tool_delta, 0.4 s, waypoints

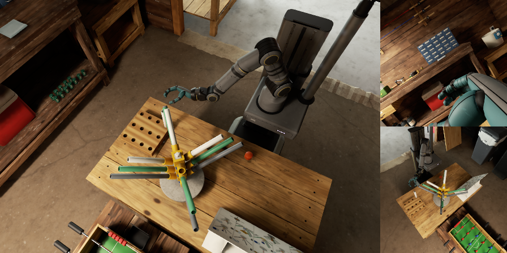R -134 941 705, -84 18 -50, -51 0 86, 37, tips 8 15 104, 18 65 106, 3 64 105. Base. Camera 1918, -3 87 50, 100 3 0

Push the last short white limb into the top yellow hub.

R500501501500500500499t500500500 B500515500
